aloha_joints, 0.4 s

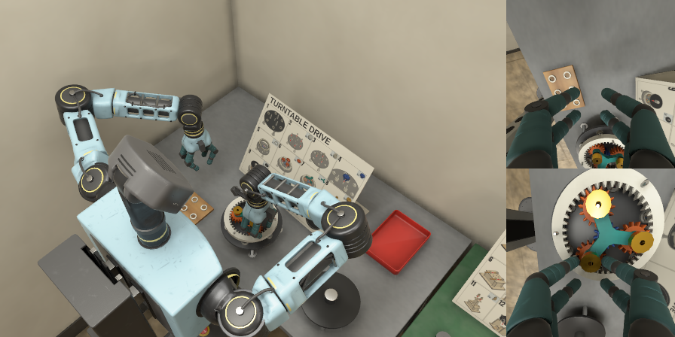R joints 101 13 -112 108 -85 69 -95, 361 14 110, 0 0 -100, 99 11 0, 29, tips 18 -23 131, 19 23 131, -19 22 131, -19 -22 131. L joints 115 75 -122 123 91 -80 -149, 393 299 150, 0 0 -100, 97 -26 0, 29, tips 18 22 131, 19 -23 131, -19 -22 131, -19 22 131. Torso joints 670. Base. Camera -137 -506 1310, 42 45 -79, 69 -72 -4
[2.002, 1.303, -2.129, 2.141, 1.589, -1.394, -2.598, 0.26, 0.018, 0.022, 0.131, 0.019, -0.023, 0.131, -0.019, -0.022, 0.131, -0.019, 0.022, 0.131, 1.760, 0.226, -1.948, 1.880, -1.489, 1.199, -1.654, 0.26, 0.018, -0.023, 0.131, 0.019, 0.023, 0.131, -0.019, 0.022, 0.131, -0.019, -0.022, 0.131, 0.670, 0.000, 0.000, 0.000]

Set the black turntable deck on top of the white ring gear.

[2.002, 1.302, -2.129, 2.141, 1.589, -1.394, -2.598, 0.26, 0.018, 0.022, 0.131, 0.019, -0.023, 0.131, -0.019, -0.022, 0.131, -0.019, 0.022, 0.131, 1.714, 0.200, -1.908, 1.796, -1.496, 1.245, -2.643, 0.26, 0.018, -0.023, 0.131, 0.019, 0.023, 0.131, -0.019, 0.022, 0.130, -0.019, -0.022, 0.130, 0.670, 0.000, 0.000, 0.000]
